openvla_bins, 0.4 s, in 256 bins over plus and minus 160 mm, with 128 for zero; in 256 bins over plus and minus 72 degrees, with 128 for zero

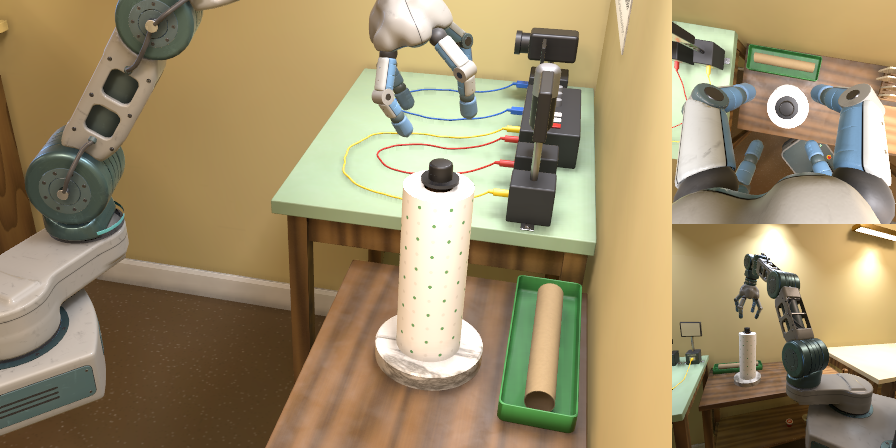R 132 -163 1064, 35 81 48, -73 55 -40, 101, tips 0 -61 158, 59 0 158, 0 59 158, -59 0 158. Base. Camera 1592, 0 -86 -51

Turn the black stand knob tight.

119 113 119 125 137 106 255 128 113 128 143 128 128 128 143 128 113 128 128 128 128 128
